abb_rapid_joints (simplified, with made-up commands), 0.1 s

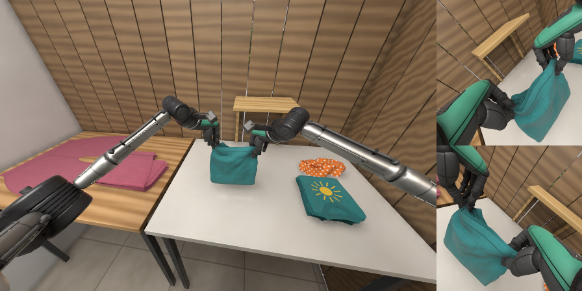R joints 80 35 -68 96 52 -66 45, 602 -44 1019, 10 14 -99, 95 27 13, 2, tips 17 36 125, 21 54 127, 4 51 127, -12 47 122, -27 49 109. L joints 67 36 -46 95 57 -72 21, 605 104 1041, 8 -15 -99, -91 40 -13, 0, tips 14 -42 123, 22 -52 126, 5 -46 123, -13 -47 122, -28 -49 109. Torso joints 268. Base. Camera 136 14 1343, 83 13 -54, 15 -99 -2
T_ROB_R: MoveAbsJ [79.5,35.0,-68.2,95.6,52.2,-65.7,45.2], v10, fine, tool0;
T_ROB_R: g_MoveTo 1.6;
T_ROB_R: Set_thumb [16.9,35.8,124.9];
T_ROB_R: Set_index [20.8,53.9,126.6];
T_ROB_R: Set_middle [4.2,51.1,127.1];
T_ROB_R: Set_ring [-12.0,46.6,121.9];
T_ROB_R: Set_little [-27.1,48.8,109.4];
T_ROB_L: MoveAbsJ [66.9,36.3,-46.0,94.7,56.7,-71.7,21.5], v10, fine, tool0;
T_ROB_L: g_MoveTo 0.0;
T_ROB_L: Set_thumb [13.9,-41.7,123.1];
T_ROB_L: Set_index [22.0,-52.3,126.3];
T_ROB_L: Set_middle [5.0,-46.4,122.9];
T_ROB_L: Set_ring [-12.7,-46.6,121.6];
T_ROB_L: Set_little [-27.8,-48.7,109.1];
Set_torso [267.8];
Set_base [0.0,0.0,0.0];

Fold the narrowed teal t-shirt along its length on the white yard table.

T_ROB_R: MoveAbsJ [79.9,33.3,-68.2,91.8,52.8,-64.7,43.2], v200, fine, tool0;
T_ROB_R: g_MoveTo 0.0;
T_ROB_R: Set_thumb [20.7,76.1,102.6];
T_ROB_R: Set_index [19.0,28.1,114.1];
T_ROB_R: Set_middle [5.1,36.0,118.5];
T_ROB_R: Set_ring [-12.5,47.5,121.9];
T_ROB_R: Set_little [-27.5,49.2,109.4];
T_ROB_L: MoveAbsJ [68.0,34.6,-46.3,90.9,56.7,-71.0,19.6], v200, fine, tool0;
T_ROB_L: Set_thumb [19.9,-75.6,104.1];
T_ROB_L: Set_index [18.3,-26.4,113.6];
T_ROB_L: Set_middle [5.1,-41.2,119.7];
T_ROB_L: Set_ring [-12.4,-47.4,121.6];
T_ROB_L: Set_little [-27.8,-49.4,109.1];
